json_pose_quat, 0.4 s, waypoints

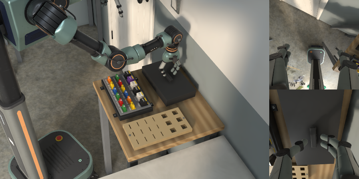R 580 -414 64, 0 0 -100, 95 -31 0, 35, tips 0 -27 146, 12 25 147, -12 26 147. L 618 70 195, 0 0 -100, 0 -100 0, 126, tips 0 75 145, 12 -74 147, -12 -74 147. Base. Camera -439 -1237 1243, 48 51 -71, 73 -68 1
{"right": {"position": [0.580, -0.414, 0.064], "rotation": [0.000, -0.809, -0.588, -0.002], "gripper": 0.035, "thumb": [0.000, -0.027, 0.146], "index": [0.012, 0.025, 0.147], "middle": [-0.012, 0.026, 0.147]}, "left": {"position": [0.618, 0.070, 0.195], "rotation": [0.001, -1.000, 0.000, 0.001], "gripper": 0.126, "thumb": [0.000, 0.075, 0.145], "index": [0.012, -0.074, 0.147], "middle": [-0.012, -0.074, 0.147]}, "base": [0.000, 0.000, 0.000]}

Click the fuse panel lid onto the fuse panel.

{"right": {"position": [0.580, -0.413, 0.047], "gripper": 0.018, "thumb": [0.000, -0.018, 0.146], "index": [0.012, 0.016, 0.147], "middle": [-0.012, 0.015, 0.147]}, "left": {"position": [0.617, 0.070, 0.196]}}
